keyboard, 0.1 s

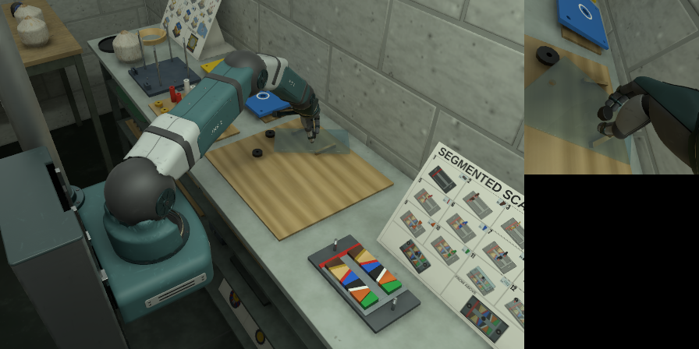R 149 883 1224, 18 98 -5, 26 0 96, 35, tips 15 22 124, 24 72 125, 7 72 126. Base. Camera 939, -1 65 76, 100 2 0

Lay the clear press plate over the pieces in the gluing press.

> r1 i1 e4 j3 x1
